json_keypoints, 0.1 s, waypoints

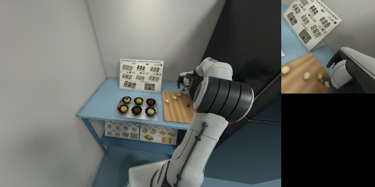R 615 -322 959, 0 1 -100, 100 6 0, 24, tips 21 35 177, 22 98 178, 9 62 105, -14 57 94, -31 55 84. Base. Head -10 39. Camera 26 140 1441, 76 -13 -63, -17 -98 0
{"arm": {"points": [615.2, -322.7, 1078.8, 593.6, -322.9, 958.7, 637.3, -320.3, 958.8], "thumb": [21.4, 34.9, 176.6], "index": [21.7, 97.9, 178.4], "middle": [9.0, 62.0, 105.4], "ring": [-14.0, 57.2, 94.0], "little": [-30.6, 55.4, 84.2]}, "base": [0.0, 0.0, 0.000], "head": [-0.175, 0.681]}

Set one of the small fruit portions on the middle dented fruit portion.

{"arm": {"points": [611.1, -321.3, 1039.2, 589.7, -321.1, 919.1, 633.0, -318.2, 919.2], "thumb": [21.6, 35.2, 176.6], "index": [21.5, 98.1, 178.3], "middle": [8.9, 62.1, 105.0], "ring": [-14.1, 57.3, 94.0], "little": [-30.2, 55.7, 83.9]}}
